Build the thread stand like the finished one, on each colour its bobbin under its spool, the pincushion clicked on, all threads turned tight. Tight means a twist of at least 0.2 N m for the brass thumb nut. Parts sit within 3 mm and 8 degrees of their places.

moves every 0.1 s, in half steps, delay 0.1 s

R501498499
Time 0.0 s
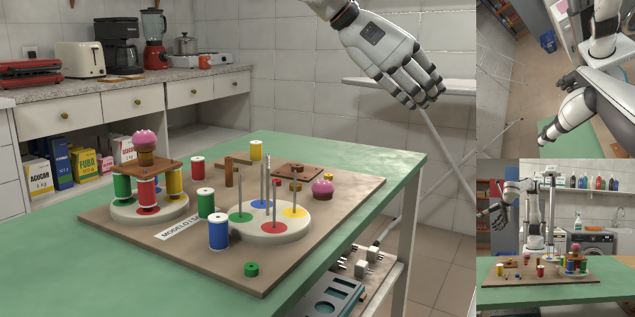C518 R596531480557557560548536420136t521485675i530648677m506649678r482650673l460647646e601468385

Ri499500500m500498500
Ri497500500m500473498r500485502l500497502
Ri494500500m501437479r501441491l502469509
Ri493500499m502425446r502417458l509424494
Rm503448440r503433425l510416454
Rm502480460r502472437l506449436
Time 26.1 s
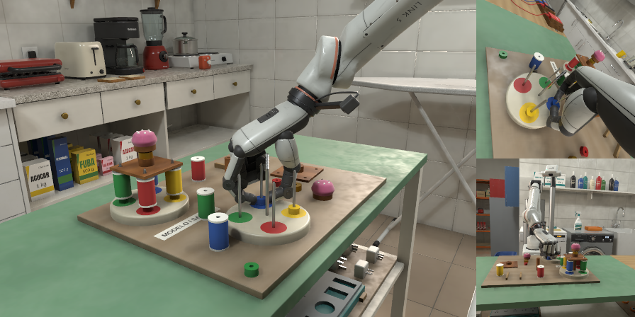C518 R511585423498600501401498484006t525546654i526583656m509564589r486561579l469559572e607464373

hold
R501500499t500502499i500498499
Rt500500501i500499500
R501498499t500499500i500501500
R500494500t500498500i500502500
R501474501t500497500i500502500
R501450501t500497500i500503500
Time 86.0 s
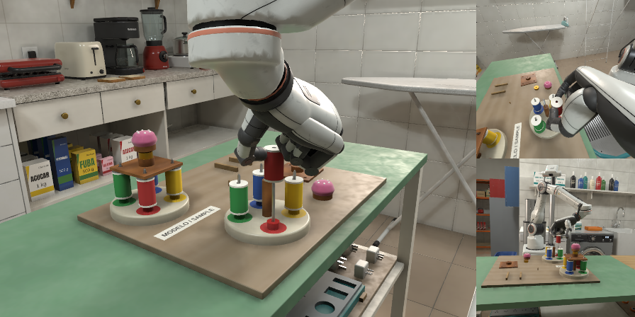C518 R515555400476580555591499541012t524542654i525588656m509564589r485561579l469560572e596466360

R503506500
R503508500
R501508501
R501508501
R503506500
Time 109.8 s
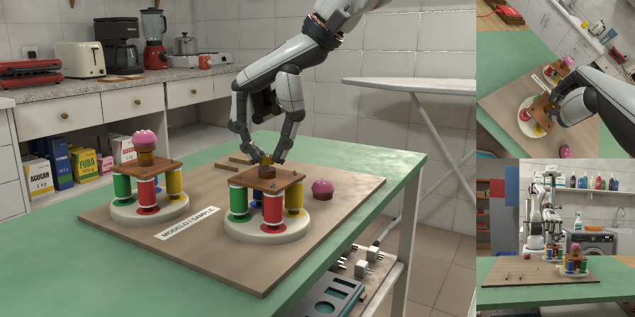C518 R513556409501600501407500536017t521545677i534582678m509584678r485561579l469560572e634465354

R500502503501516501500
R499500501501520501500
R499500501500522500500
R500502500500524500500
R500502500500524500500
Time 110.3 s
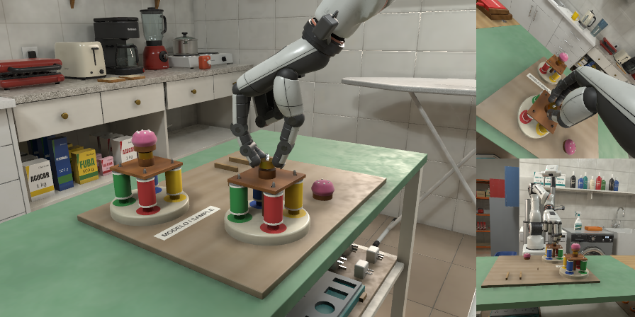C518 R513557409500600501414500552017t520544677i534582678m509584678r485561579l469560572e635465355

R501502501501524499500
R500502503500528497500
R499502501499530499500
R500502500500534500500
R501502501501538499500
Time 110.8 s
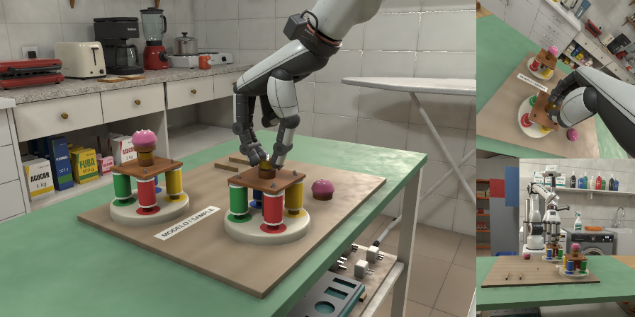C518 R513557410501600500428500570017t520545676i534581678m509584678r485561579l469560572e634465357

R500502503501544499500
R499502501501550499500t502513497m500492497
R499502501501554499500
R500502503499550499500
R501502501499542499500
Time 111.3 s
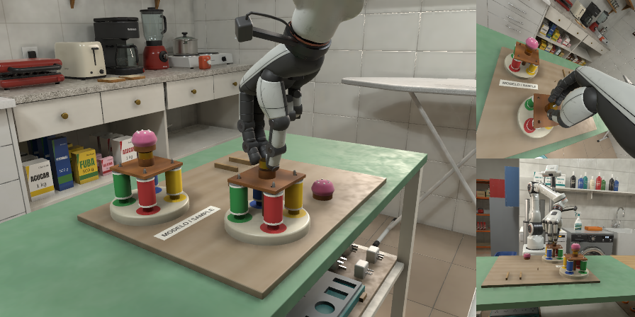C518 R513557410501600501468499595017t520544677i534581677m509584678r485561579l469560572e625463362

R500502500500534497500
R500502500500524497500
hold
R500502500500504500500t503514497
hold
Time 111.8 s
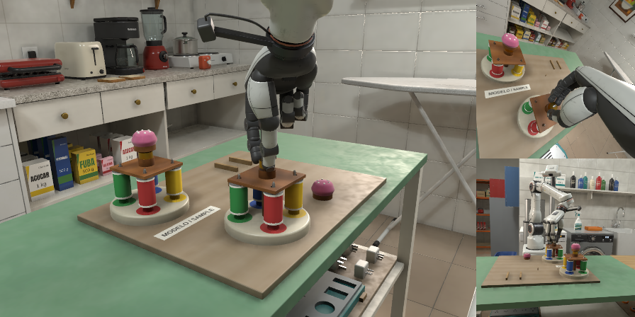C518 R513557410501600501490499600017t520544677i534581678m509584678r485561579l469560572e619463363

hold
Rt503510498i499496499m499494498
R501500501t501503499i500499500m500498499
Rt500499500i500501500m500501500
R503500503t500499500i500501500
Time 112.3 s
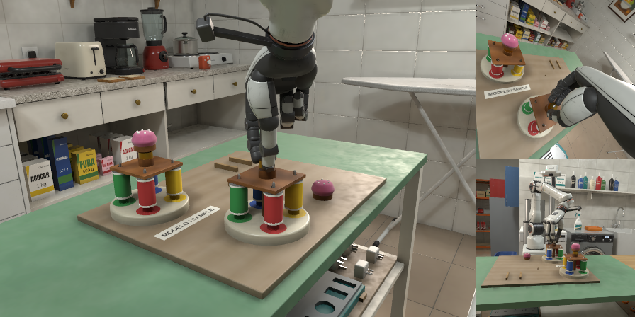C518 R513557410501600501491499600018t520544677i534582678m509585678r485561579l469560572e619463363

R515504521499500501500t500499500i500502500m500502500
R527506538t500498500i500503500m500502500
R515502524499500501500t500498499i500508500m500507500r500499502l500499502
R493498499t501502498i500508500m500507500r501496504l500500504
R477498489t503504498i500506500r500498508l501498505
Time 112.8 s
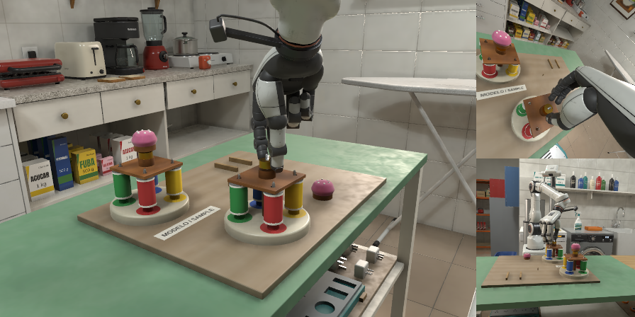C518 R516558414501600499490501600034t518534677i534588678m509590678r485560581l468559574e621463362

R472498494t505505499r500499506l502497508
R472500508r500500504
R476500510t505507499r500500503l501498504
R485498482t504508499r500500503l500500502
R496498450t502508499r500500503l500500502
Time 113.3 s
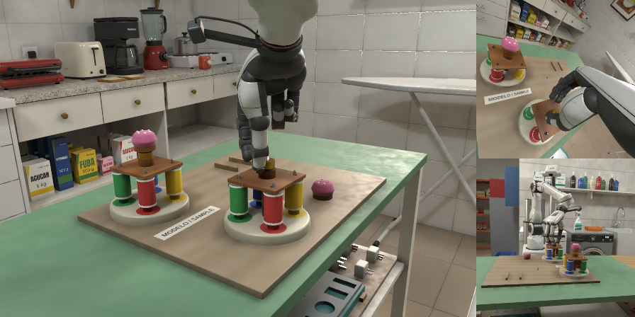C518 R509558413501600500491500600034t523537676i534592678m509594678r486557589l470556582e615463363

R509498460t499502500r500500503
R520500489t498499500r500500503
R527500499t498498501m499496499
R528500495m499495498
R528500500m499493497
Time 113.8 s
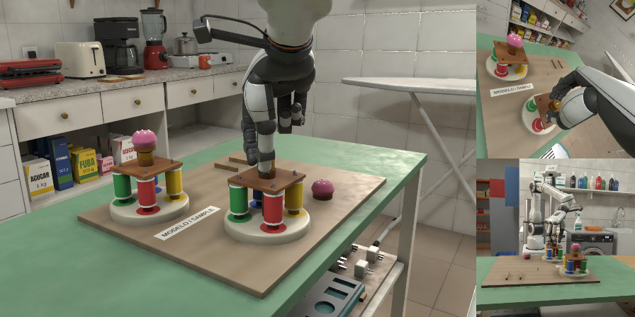C518 R513557407500600500490500600034t522540677i534593678m509599680r486557594l469556584e620463363

R527500507t499500500i499500500m499492497
R528500506m500493498
R525500506i498496499m500499500
R510500530i499494499m500502501
R493500552i499493499m500503501
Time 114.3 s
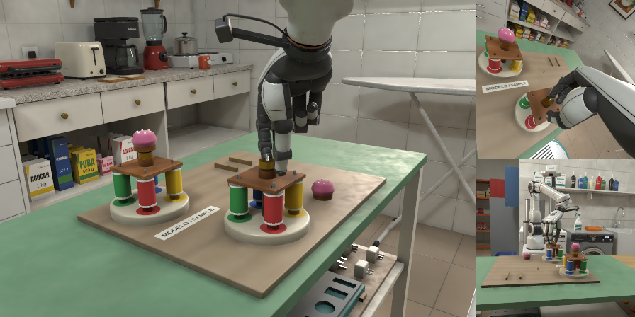C518 R518558409500600500490500600032t521540677i534596678m509590677r486557594l469556584e624463362

R483500534i500498500
R480498500i500501500
R476498490
R470498496t506505499
R470498507t507506499
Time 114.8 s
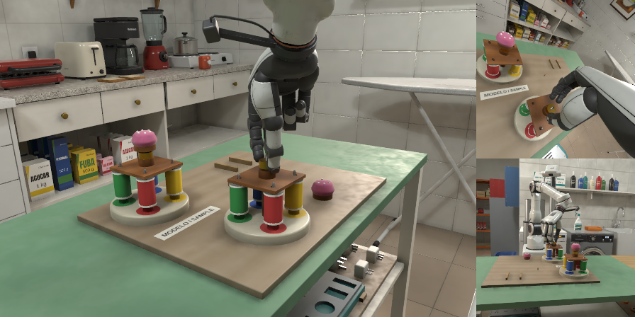C518 R513558413501600500490500600036t517535677i533592678m509593678r486557594l469556584e619463363

R476498510t507508499
R485500482t504509499
R496498450t501509499
R509498460t498502500
R518498490t497498500
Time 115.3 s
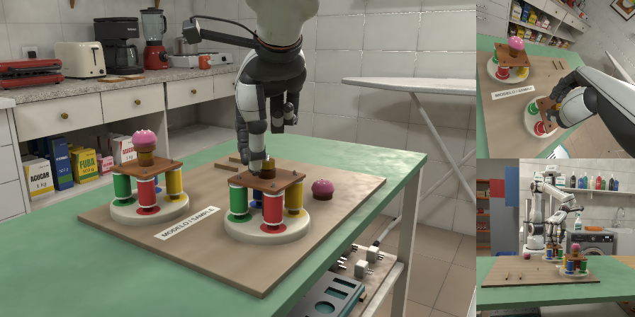C518 R509557407501600501491499600029t524544676i533593678m509596679r486557594l469556584e616463363

R527502499t497496500
R530500496m500495499
R528500500m500493498
R527500507m500492498
R530500504
